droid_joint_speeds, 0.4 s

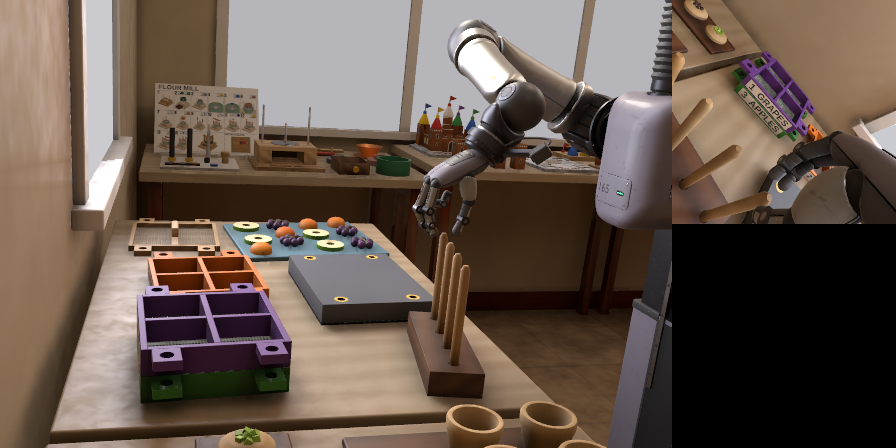R joints 119 12 72 107 -104 -74 99, 460 100 175, 0 0 -100, 100 -2 0, 24, tips 13 21 104, 20 58 105, 5 58 105, -9 34 55. Torso joints 793. Base. Camera 850 1002 420, -24 -94 -25, -97 23 7

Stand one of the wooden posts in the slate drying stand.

[-0.03, -0.02, -0.06, 0.02, -0.06, 0.04, 0.06, 0.87, 0.000, 0.021, 0.000, -0.001, -0.020, 0.000, 0.000, -0.020, 0.000, 0.000, 0.000, 0.000, 0.000, 0.000, 0.000, 0.000]
